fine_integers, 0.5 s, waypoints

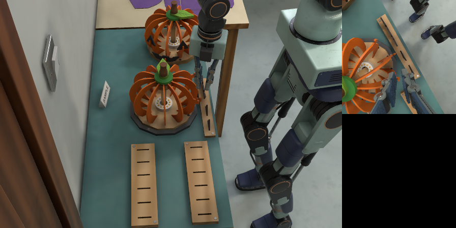R 372 48 957, 2 -1 -100, -92 38 -2, 14. Base. Camera 641 892 1848, -13 -63 -76, -98 19 1
37192,4792,95699,-17415,25999,-303,1368,0,0,0

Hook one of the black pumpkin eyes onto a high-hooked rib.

35049,5575,86879,-20692,23748,-6,1368,8,-1,0
